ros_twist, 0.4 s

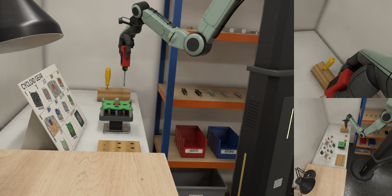R 670 201 295, 1 0 -100, 99 -12 1, 36, tips 20 27 149, 30 82 150, 8 82 149, -13 51 68. Base. Camera -734 949 487, 81 -52 -26, -52 -85 7

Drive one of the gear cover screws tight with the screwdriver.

twist: {linear: {x: -0.199, y: 0.078, z: 0.022}, angular: {x: -0.01, y: -0.01, z: 0.70}}
gripper: {position: 0.021}
thumb: {thumb_x: 0.000, thumb_y: 0.000, thumb_z: 0.000}
index: {index_x: 0.000, index_y: 0.000, index_z: 0.000}
middle: {middle_x: 0.000, middle_y: 0.000, middle_z: 0.000}
ring: {ring_x: 0.000, ring_y: 0.000, ring_z: 0.000}
cmd_vel: {linear: {x: 0.000, y: 0.000}, angular: {z: 0.000}}
